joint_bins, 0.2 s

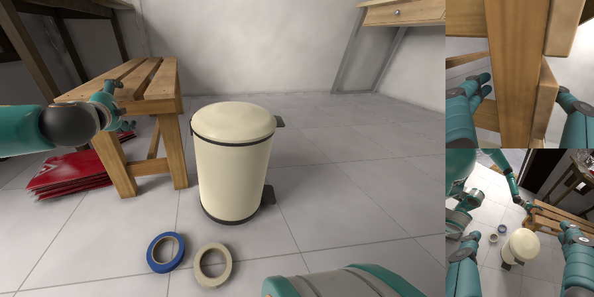R joints 49 80 50 115 135 -95 33, 442 -276 738, 12 82 -55, 90 14 41, 126, tips 0 -75 146, 12 74 147, -12 74 147. L joints 71 57 -52 108 -34 -60 -87, 710 180 390, 98 -3 -20, 20 -1 98, 93, tips 0 55 145, 12 -56 147, -12 -56 147. Torso joints 18. Camera 187 -17 560, 81 -15 -56, -19 -98 0

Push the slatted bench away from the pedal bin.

128 128 128 128 128 128 128 255 128 128 128 128 128 128 128 128 128 132 127 129 122 130 132 128 145 128 125 128 128 133 128 128 133 128 128
